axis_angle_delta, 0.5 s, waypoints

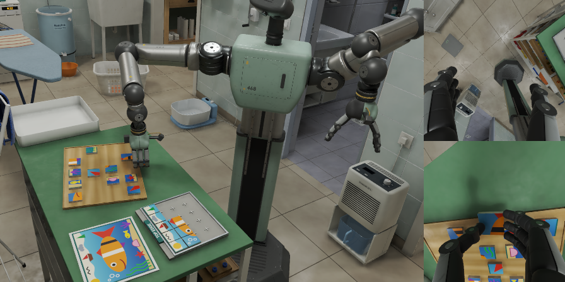R 330 -451 71, -11 1 -99, 91 39 -10, 33, tips 0 -26 145, 23 24 147, 0 24 147, -23 24 146. L 454 304 382, 0 0 -100, 0 -100 0, 126, tips 0 76 145, 23 -74 147, 0 -74 147, -23 -74 147. Base. Camera 1637 46 1003, -85 -14 -51, -20 98 7

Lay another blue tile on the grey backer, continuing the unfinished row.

right position: 7.8 7.2 -0.1; rotation: 0.04 0.00 1.00 40.9; gripper: 1.8; thumb: 0.0 1.4 -0.5; index: 0.0 -0.7 -0.2; middle: 0.0 -0.7 -0.2; ring: 0.0 -0.6 -0.1
left position: 0.0 0.0 0.0; rotation: -0.49 -0.87 -0.10 0.1
base: 0.0 0.0 0.0
